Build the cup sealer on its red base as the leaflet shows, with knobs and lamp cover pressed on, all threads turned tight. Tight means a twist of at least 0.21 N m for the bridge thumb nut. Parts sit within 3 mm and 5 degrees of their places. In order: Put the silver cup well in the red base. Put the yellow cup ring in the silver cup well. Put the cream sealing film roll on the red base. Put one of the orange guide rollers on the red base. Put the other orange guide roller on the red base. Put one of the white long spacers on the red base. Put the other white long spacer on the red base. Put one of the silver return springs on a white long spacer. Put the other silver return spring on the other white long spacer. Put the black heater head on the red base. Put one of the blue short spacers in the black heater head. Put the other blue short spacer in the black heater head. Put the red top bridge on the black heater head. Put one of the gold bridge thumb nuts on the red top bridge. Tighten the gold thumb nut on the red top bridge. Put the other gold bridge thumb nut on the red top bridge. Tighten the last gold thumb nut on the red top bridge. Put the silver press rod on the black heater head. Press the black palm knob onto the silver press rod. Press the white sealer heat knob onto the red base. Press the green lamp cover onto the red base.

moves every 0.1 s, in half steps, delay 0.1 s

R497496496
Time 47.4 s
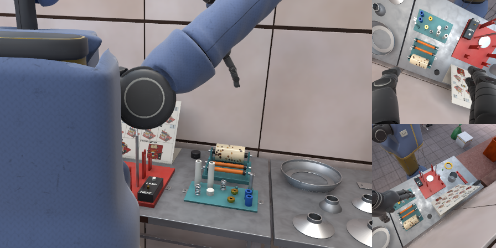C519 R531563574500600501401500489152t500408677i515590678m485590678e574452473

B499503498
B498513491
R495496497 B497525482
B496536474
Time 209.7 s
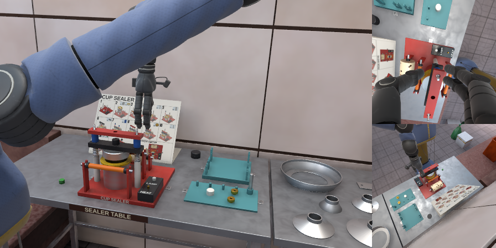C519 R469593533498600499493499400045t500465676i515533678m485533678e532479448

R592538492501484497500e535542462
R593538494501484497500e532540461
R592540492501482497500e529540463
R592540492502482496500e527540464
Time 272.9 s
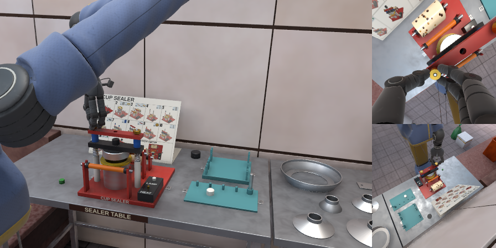C519 R417599540500600501551501414014t500481676i515517677m485518678e503470485

R499496498500592500500
R499498498500592500500e509516504
R499498498500592500500
R499496498500592500500e508516502
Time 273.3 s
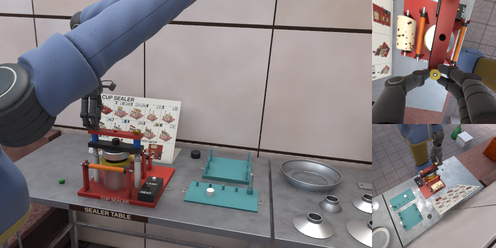C519 R418599540499600501483501402014t500481676i515517677m485517678e505473486

R498496497500592500500
R498498497500592500500e508514502
R498498497500594500500
R498496497500594500500
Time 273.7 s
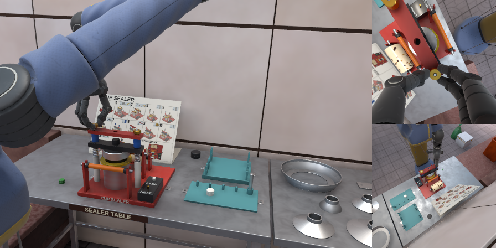C519 R418599540500600501423500437014t500480676i515517677m485517678e506476486

R498498497500592500500e508514502
R496498498500592500500
R496496498500592500500e508514502
R496498498500592500500
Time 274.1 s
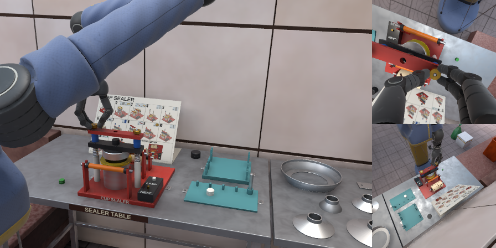C519 R418599539500600501400500503014t500480676i515517677m485517678e507478487

R496498498500592500500e508514502
R496496498500594500500
R496498498500594500500i500493498e508514502
R496498498500592500500
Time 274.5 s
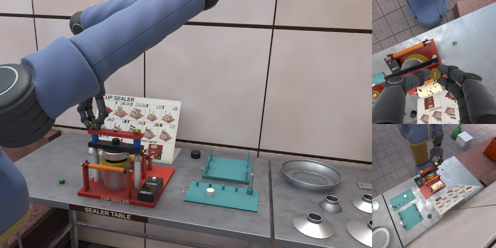C519 R418599539500600501426499567014t500480676i515517677m485517678e508481488

R496496498500592500500e510514501
R494498499501590502500
R496498498500560500500e507510500
R497498499500524500500
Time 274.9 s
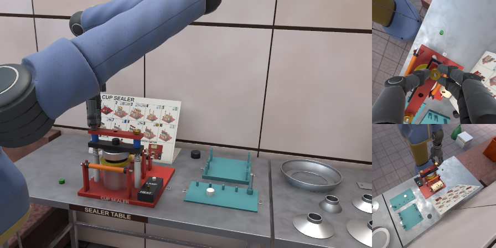C519 R418599539500600501484499599014t500481676i515517677m485517678e509483489

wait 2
Rt500512495i500494498m500490496
R497496499t500505498i500497499m500496498
R497494499t500499500i500501500m500501500
R497492499500494500500t500498500i500502500m500502500
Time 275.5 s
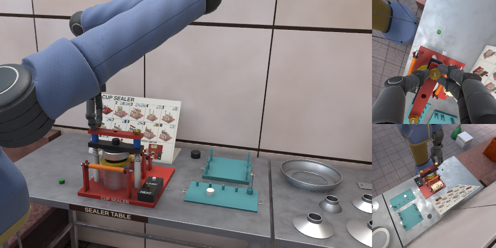C519 R418599539500600501489499599015t500480676i515518678m485518678e509483489

R499490498500460500500t500497500i500503500m500503500
R499492498500424500500t500497500i500504500m500504500e500490493
R499494498500410500500t500495500i500506500m500507500e497488492
R497496499500410500500t500496500m500507500
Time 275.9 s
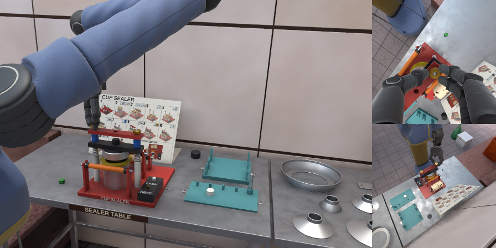C519 R418598539500600501452499588023t500476677i515521678m485521678e509482488

R500498500500408500500t500498500m500504500e500494496
R500498500502408499500m500501500
R497496499502408499500
R497498499500406500500e498496497
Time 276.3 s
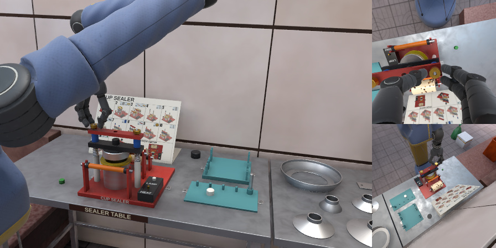C519 R418597539500600501407499536030t500473677i515525678m485526678e508479487

R498498501499406498500
R498496501500408500500e495490496
R496496500500408500500
R497498499502408499500e496494498
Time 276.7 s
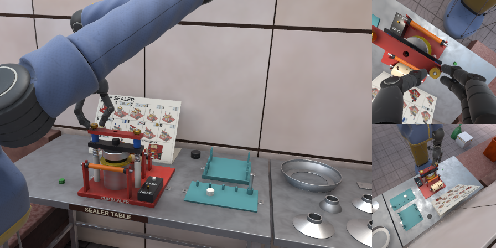C519 R418597540499600500406500466030t500473677i515525678m485526678e507477486

R497498499502408499500
R496496500500408500500e497490495
R496498500500406500500
R496498498500406500500e495490496
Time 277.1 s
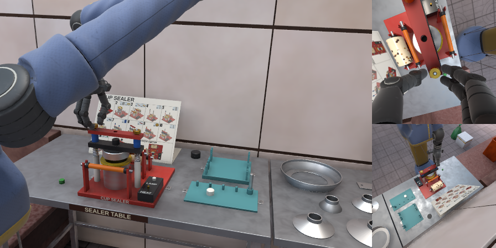C519 R418597540500600501451501413030t500473677i515525678m485526678e506474486

R496498498500408500500
R494496499500408500500
R496498498502408499500e493490497
R496498498502408499500
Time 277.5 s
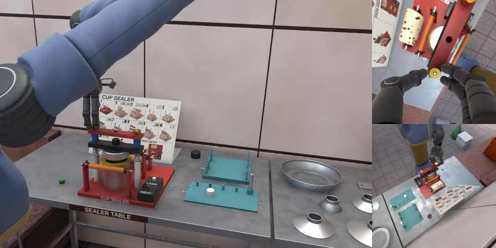C519 R417597540499600501521501402030t500473677i515525678m485526678e504472486

R496496498500408500500e495490496
R496496498500406500500
R496498498500406500500e495492496
R498498497500408500500
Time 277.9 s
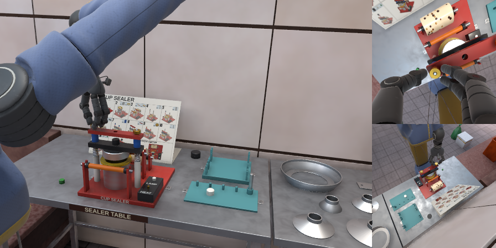C519 R417598540500600501585501447030t500473677i515525678m485526678e502468485

R496496498500408500500e495490496
R498496497502408499500
R498498497502408499500e495492496
R498498497500408500500
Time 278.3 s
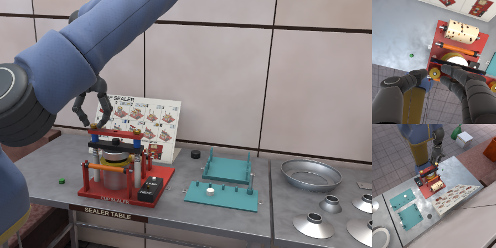C519 R417597539500600501600500506030t500473677i515525678m485526678e500466484

R498498497500406500500e494490494
R498498497500406500500
R498496497500410500500
R498496497500440500500e495494496
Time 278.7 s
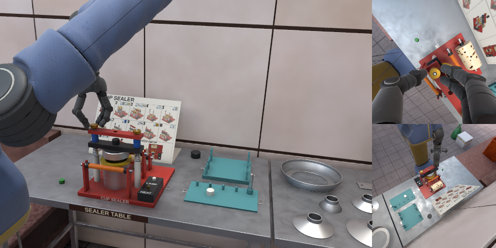C519 R417597539499600501571500570030t500473677i515525678m485526678e499463483

R499498498500478500500
hold
hold
R496502498t500503500i500498501m500497500
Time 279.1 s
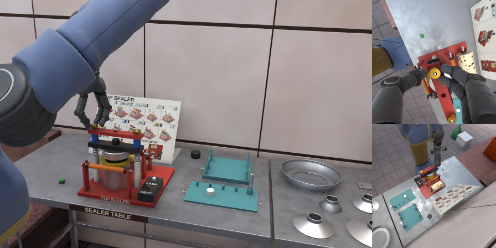C519 R417597539499600501557500582030t500473677i515525678m485526678e498462482

R496506498501502497500t500505500i500496501m500494500
Rt500505500i500496500
Rt500505500i500494500m500494500
Rt500505500i500494500m500494500
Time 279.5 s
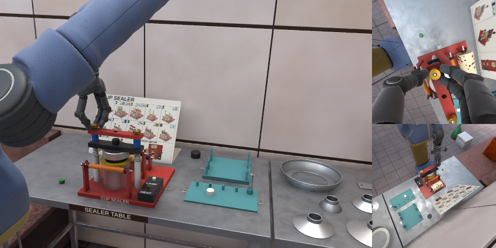C519 R417599539500600501558499582021t500478677i515522678m485521678e497462483

R499498498500506500500t500501500m500494500
R499498498500538500500i500494500m500499500
R497498499500574500500t500506498i500496498m500496498
R496500500500590500500t500512496i500493497m500492497e510516505
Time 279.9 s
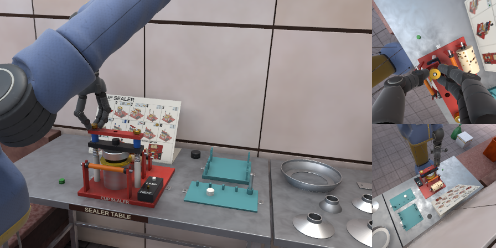C519 R417598539500600501579499561017t500478677i515517679m485518679e498464484

R496498500500592500500t500516494i500491496m500489496
R497498499502594499500
R497498499502594499500i500490496m500489496e512514504
R497498499500592500500
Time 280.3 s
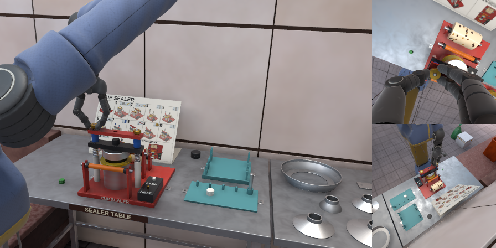C519 R417599539500600501600500504014t500480677i515517678m485517678e500466484

R498498501500592500500e512516504
R500498500500592500500
R499498498502592499500e511514503
R499498498502592499500
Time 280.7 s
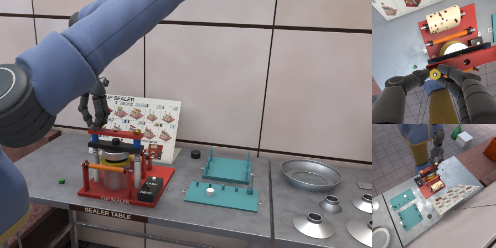C519 R417599540500600500578500438014t500480677i515517678m485517678e501469485

R499498498500592500500e511516503
R499498498500594500500
R499498498502594499500e513514501
R499498498502592499500
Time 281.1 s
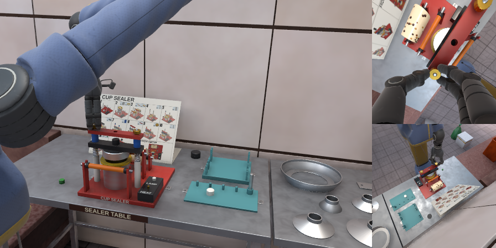C519 R417599540500600501518501402014t500480677i515517678m485517678e503472486

R499498498500592500500
R499498498500592500500e513516501
R499498498500592500500
R498498497502594499500e513514501
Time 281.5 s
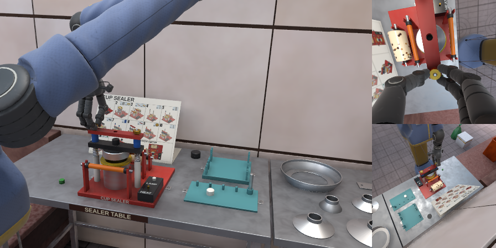C519 R418599540500600501450501413014t500480677i515517678m485517678e505474487

R500498496502594499500
R498498497500592500500e510514501
R498498497500592500500
R498498497500592500500e510514501
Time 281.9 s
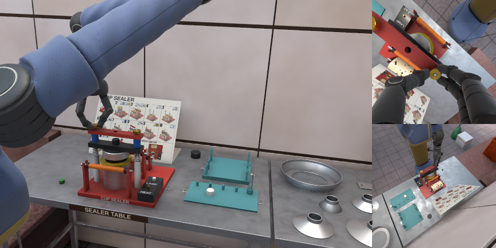C519 R418599540500600501406500467014t500480677i515517678m485517678e506477487

R498498497500592500500
R498498497502592499500e510514501
R495498496502592499500
R495498496500594500500e508514502
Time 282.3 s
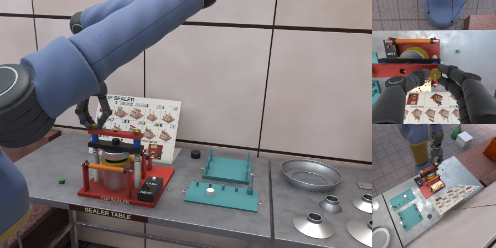C519 R418599539501600501411500545014t500480677i515517678m485517678e508480488

R496498498500594500500
R496498498500592500500e508512502
R496498498500592500500
R496498498500590500500e508514502
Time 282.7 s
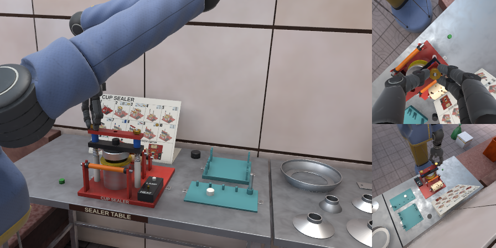C519 R418599539500600501462500592014t500481677i515517678m485517678e509482489

R496498498500560500500
R496498498502524499500
hold
hold
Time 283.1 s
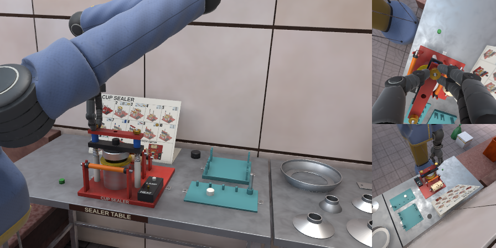C519 R418599539501600501489499599014t500481677i515517678m485517678e509483489

Rt500512495i500492497m500491496
Rt500505498i500496499m500496499
R497494499t500499500i500501500m500501500e502490492
R497490499500494500500t500498500i500502500m500502500e494476487
R496490498500468500500t500497500i500503500m500503500e490468485
R499492498500438500500t500497500i500504500m500504500e494476487
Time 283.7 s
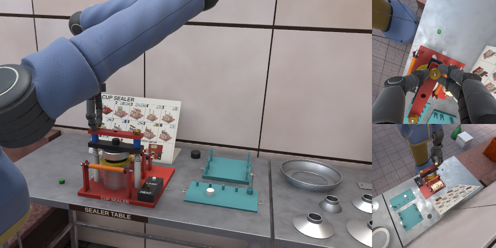C519 R418599539500600501487499599018t500478677i515519678m485519679e508480488

R499494498500424500500t500494500i500506500m500507500e500488493
R500496500500416500500t500496500m500507499
R500498500500410500500m500504500e500496496
R500498500499410498500m500501500
